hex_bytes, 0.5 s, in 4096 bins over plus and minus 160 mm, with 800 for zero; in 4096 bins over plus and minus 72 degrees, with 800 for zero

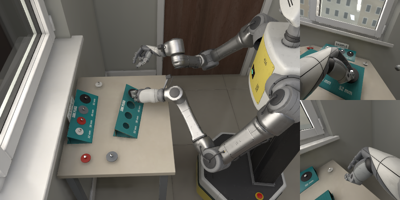R -79 912 1069, -66 67 -34, -52 -8 85, 7, tips 16 34 134, 17 67 135, 7 47 80, -11 43 71. L -85 980 925, -54 56 63, 84 28 47, 1, tips 16 -38 134, 17 -62 136, 7 -49 69, -11 -46 61. Base. Camera 1838, -1 75 66, 100 1 0

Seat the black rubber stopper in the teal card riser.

800800800800800800EF78008008008008008008008008008008008007B782C830896887885FFF7FF80680180280A7FD800800800800800800800800800
